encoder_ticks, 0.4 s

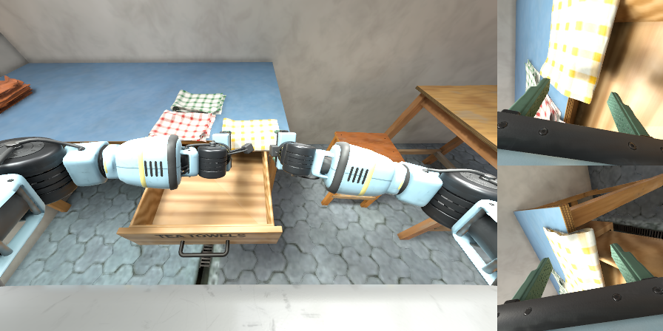R joints 97 32 -85 103 -164 68 172, 640 -104 819, 80 9 -59, -59 1 -81, 89. L joints 109 26 -101 102 19 -69 5, 634 72 821, 81 -7 -58, -58 0 -81, 88. Torso joints 357. Base. Head 0 52. Camera 207 0 1251, 62 0 -78, 0 -100 0
3146,2413,1080,3223,184,2817,4000,89,3289,2347,897,3209,2266,1267,2101,88,357,0,0,2048,2047,2636

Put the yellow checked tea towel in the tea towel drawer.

3103,2389,1138,3140,184,2752,3938,89,3279,2324,897,3128,2272,1323,2083,88,357,0,0,2048,2046,2635
